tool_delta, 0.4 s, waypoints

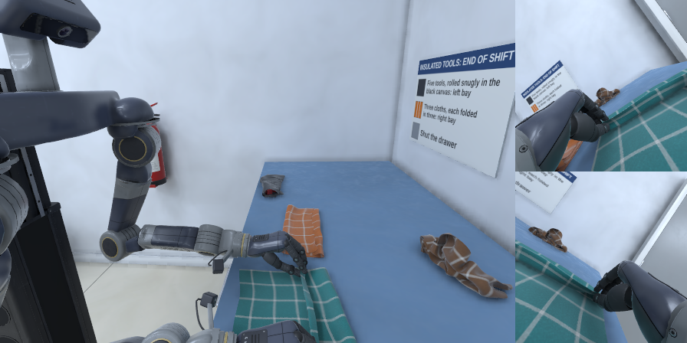R 77 431 323, 71 70 3, 70 -71 -4, 0, tips 16 40 125, 21 55 126, 4 52 126, -13 51 122, -28 53 109. L 88 430 564, 71 70 -11, -70 71 4, 0, tips 17 -38 125, 21 -54 127, 4 -51 125, -13 -50 122, -28 -54 110. Base. Camera 1282, -1 30 95, 100 4 0

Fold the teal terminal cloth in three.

R498501499506500501518t499489499i499509499m500512499r500513500l500513500 L499500500494500500519t498509499i500488498m500486500r500487499l500488500 B500500500
